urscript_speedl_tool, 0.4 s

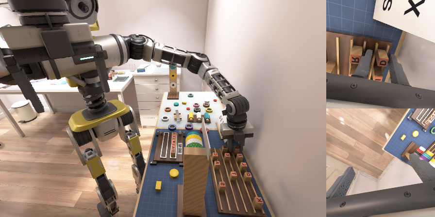R -180 116 267, 0 100 0, 78 0 63, 110. L 283 484 462, 15 99 -2, 98 -15 -11, 34. Base. Camera 526, -3 51 86, 100 5 0

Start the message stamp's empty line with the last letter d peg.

speedl(in_tool([0.000, 0.000, 0.000, 0.00, 0.00, 0.00]), a=5) # right
rq_move(0) # right
speedl(in_tool([0.000, -0.001, 0.000, 0.00, 0.00, 0.00]), a=5) # left
rq_move(255) # left
set_base([0.000, 0.000, 0.000])
